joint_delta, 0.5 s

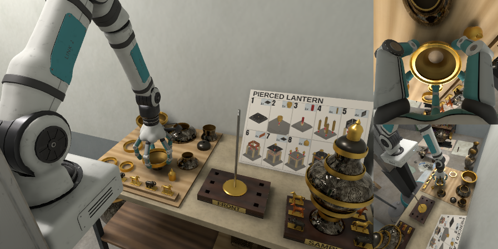R joints -1 36 120 0 24 -147, 503 12 64, 0 0 -100, -86 52 0, 108, tips 0 -64 147, 59 -20 147, 36 49 146, -36 50 147, -59 -20 146. Torso joints 760. Base. Camera -187 -435 641, 80 36 -48, 38 -92 -5

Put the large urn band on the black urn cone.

R500499501500499500517t500493500i507497500m505508500r495508500l493497500 B500500500
